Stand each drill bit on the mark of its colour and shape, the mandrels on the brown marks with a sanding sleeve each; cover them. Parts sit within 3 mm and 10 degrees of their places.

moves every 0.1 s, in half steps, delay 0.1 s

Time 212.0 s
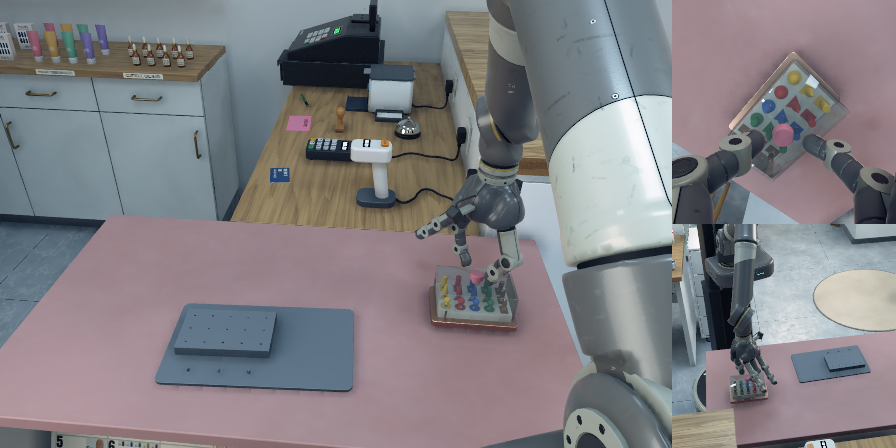C533 R564643442500600500445499583037t500469675i530623659m500529678r470625657e542507370

R500434500r500501499
R502440500r500504497
R504450502
R504468502r500502498
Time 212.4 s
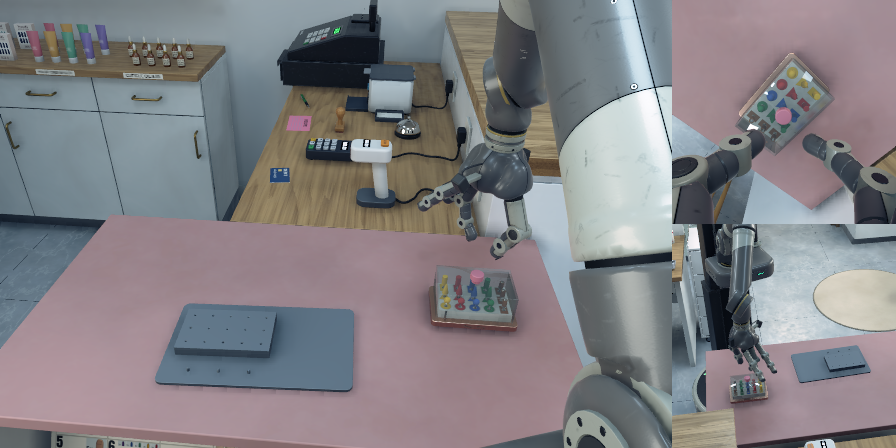C533 R564629442500600501445499583037t500469675i530624657m500529678r470624658e542501364

R504486504e492500499
R504502502e492506505
R502508502e497506506
R502506500500500498500e500502504
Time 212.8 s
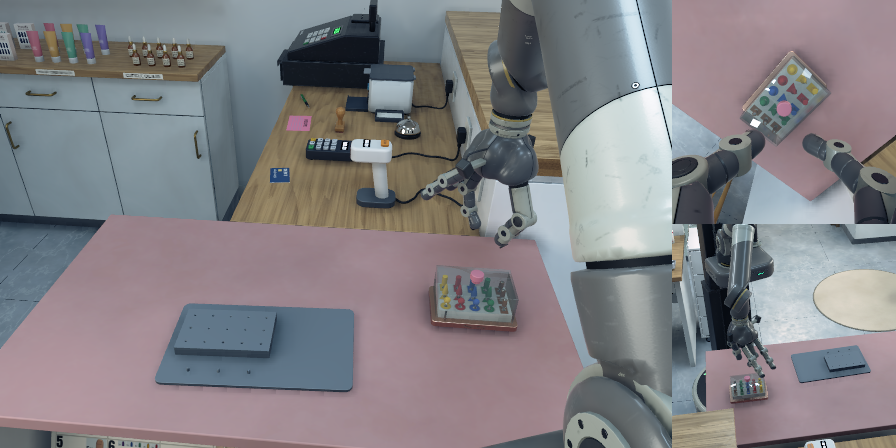C533 R565627442500600500445500583037t500469675i530624657m500529678r470625656e541502365

R500502500
hold
hold
hold
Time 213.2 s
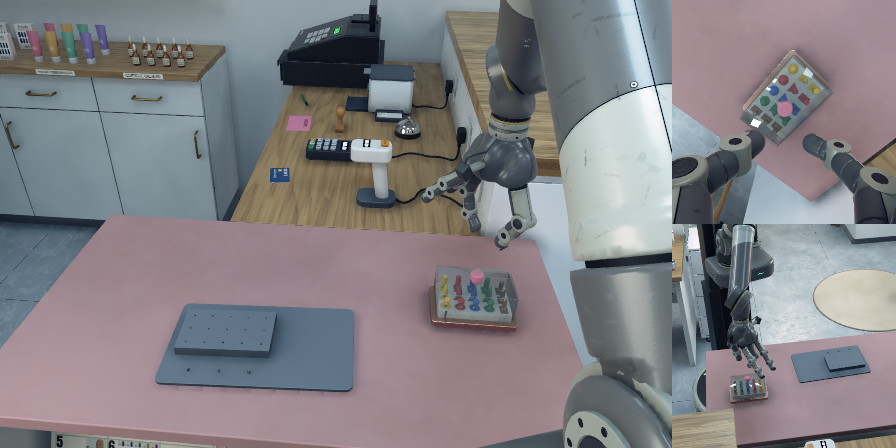C533 R565627442500600500445500583037t500469675i530624657m500529678r470625656e541502365

hold
hold
hold
hold
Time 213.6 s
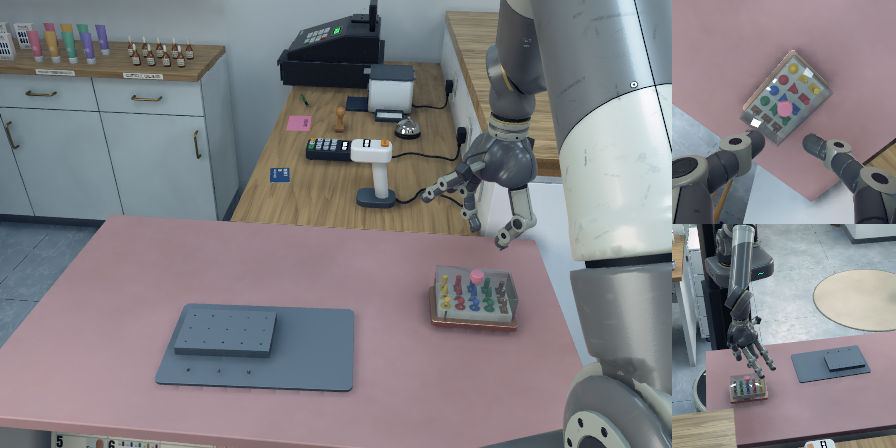C533 R565627442500600500445500583037t500469675i530624657m500529678r470625656e541502365

hold
hold
hold
hold
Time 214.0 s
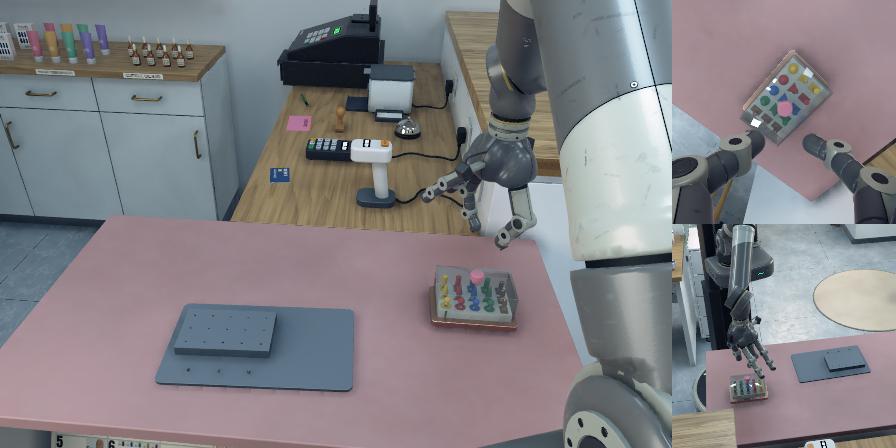C533 R565627442500600500445500583037t500469675i530624657m500529678r470625656e542502365

done
